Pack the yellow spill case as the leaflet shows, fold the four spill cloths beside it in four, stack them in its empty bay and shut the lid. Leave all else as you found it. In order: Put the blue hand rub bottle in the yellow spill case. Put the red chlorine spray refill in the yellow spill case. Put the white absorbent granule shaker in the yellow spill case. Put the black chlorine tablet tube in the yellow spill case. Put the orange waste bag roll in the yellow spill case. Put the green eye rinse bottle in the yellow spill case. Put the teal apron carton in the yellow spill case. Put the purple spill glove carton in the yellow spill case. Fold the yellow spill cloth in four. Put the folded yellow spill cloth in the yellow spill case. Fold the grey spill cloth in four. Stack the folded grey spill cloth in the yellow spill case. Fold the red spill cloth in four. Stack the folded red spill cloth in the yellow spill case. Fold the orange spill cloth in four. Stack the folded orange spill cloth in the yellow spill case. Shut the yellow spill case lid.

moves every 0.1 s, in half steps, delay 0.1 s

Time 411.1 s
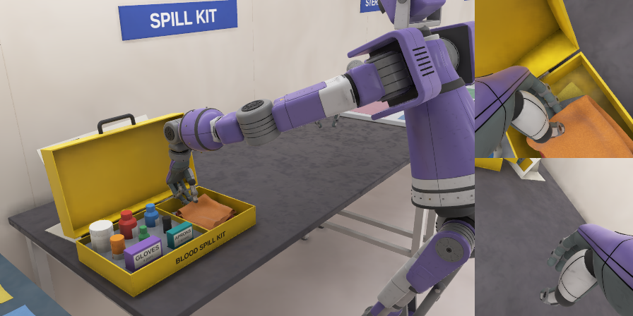C520 R580618659500600501401500512036t515521625i524572626m506572625r490540566e677555655 L460645558540585465563447444017t515469624i524437626m506437625r490460565e510573514

L498486501i500499500m500498500
hold
L500496500
L500500500499500498500
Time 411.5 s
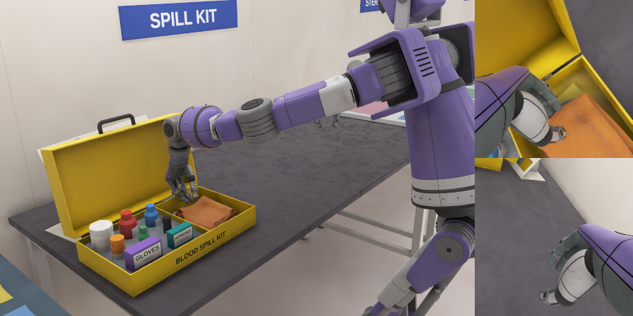C520 R580618659500600501401500512036t515521625i524572626m506572625r490540566e677555655 L459643558540585465564447443025t515473624i524433626m506433625r490460566e509572513

L500500500
hold
Lt500501500i500499500m500499500
L502494499502500504500
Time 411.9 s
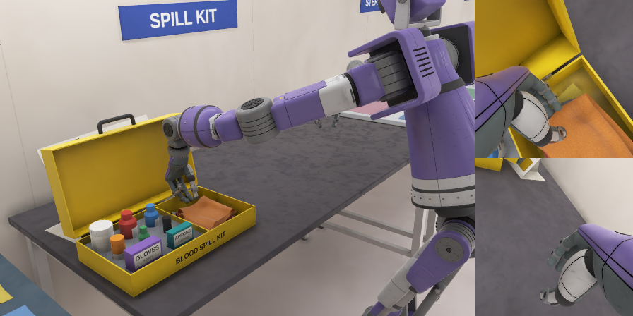C520 R580618659500600501401500512036t515521625i524572626m506572625r490540566e677555655 L459642558540585465563447444025t515473624i524433626m506433625r490460566e509572514

L502486499505500506500
L503482496508500507500
L505480496509500509500
L505478497507500510500
